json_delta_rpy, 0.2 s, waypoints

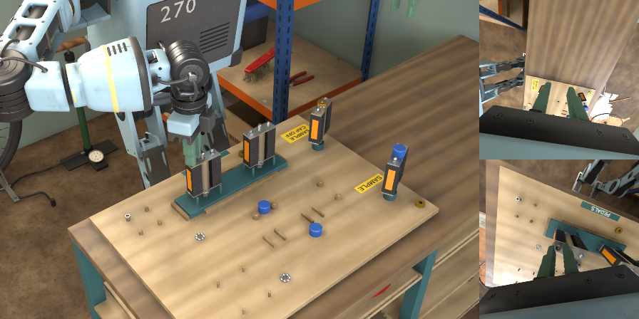R 380 -217 988, 0 0 -100, -56 83 0, 15. L 436 298 1175, 0 0 -100, 100 1 0, 32. Base. Camera 1187 -723 1762, -61 47 -64, 61 79 0

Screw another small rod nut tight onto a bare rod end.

{"right": {"position": {"x": -0.5, "y": 0.6, "z": -1.2}, "rotation": {"roll": -0.1, "pitch": -0.1, "yaw": 21.4}, "grip": 0.00}, "left": {"position": {"x": -0.5, "y": 0.1, "z": 0.6}, "rotation": {"roll": 0.3, "pitch": -0.6, "yaw": -0.3}, "grip": 0.30}, "base": {"forward": 0.0, "left": -0.1, "turn_left": 0.0}}
